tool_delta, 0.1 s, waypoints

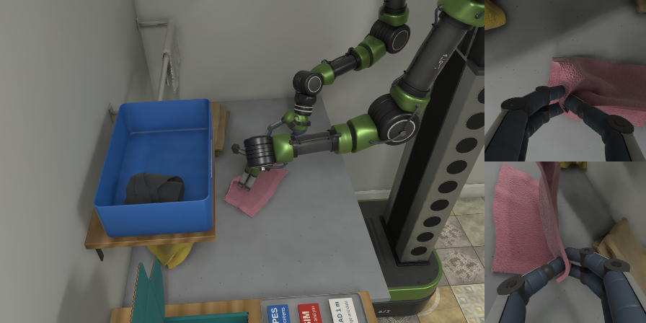R 65 903 1047, -75 63 -21, -65 -61 46, 0, tips 0 -6 141, 12 7 144, -12 6 144. L -12 904 870, -30 94 15, 45 0 89, 0, tips 0 7 142, 12 -8 145, -12 -7 144. Base. Camera 1001, -2 68 73, 100 3 0

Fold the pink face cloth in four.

R506531509501499504501t500515492i500490495m500489495 L548494501499509503500t500484492i500515493m500512495 B500500500
